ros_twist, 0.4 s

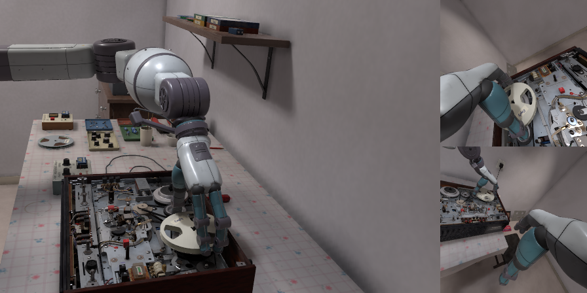R 601 -85 1070, 0 0 -100, 100 0 0, 119, tips 21 -14 152, 30 130 154, 6 130 155. L 936 164 920, 3 -3 -100, -82 57 -4, 119, tips 21 17 150, 30 -126 155, 6 -127 154. Camera 1235 -436 1327, -38 86 -34, 90 43 10

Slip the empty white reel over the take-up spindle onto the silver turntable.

right_twist: {linear: {x: 0.000, y: 0.000, z: 0.000}, angular: {x: 0.00, y: 0.00, z: 0.00}}
right_gripper: {position: 0.119}
right_thumb: {thumb_x: 0.000, thumb_y: 0.000, thumb_z: 0.000}
right_index: {index_x: 0.000, index_y: 0.000, index_z: 0.000}
right_middle: {middle_x: 0.000, middle_y: 0.000, middle_z: 0.000}
left_twist: {linear: {x: 0.000, y: 0.000, z: 0.000}, angular: {x: 0.00, y: 0.00, z: 0.00}}
left_gripper: {position: 0.119}
left_thumb: {thumb_x: 0.001, thumb_y: 0.010, thumb_z: -0.003}
left_index: {index_x: 0.000, index_y: -0.009, index_z: -0.004}
left_middle: {middle_x: 0.000, middle_y: -0.009, middle_z: -0.001}
